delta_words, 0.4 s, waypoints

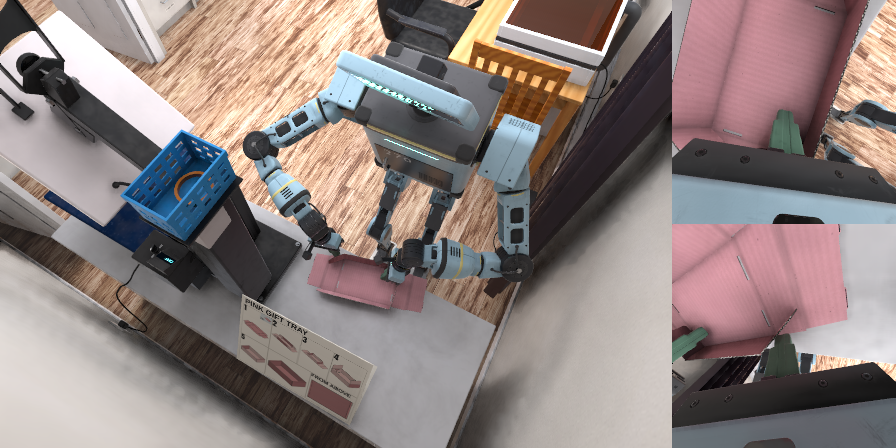R -77 1381 607, 32 94 -9, -87 33 37, 0. L 91 1402 523, -38 92 -2, 18 10 98, 0. Base. Camera 2178, -5 88 46, 100 6 0

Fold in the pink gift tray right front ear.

R right 49 near 42 tipnear 1 ccw 1 L down 6 away 1 tipaway 0 B500500500
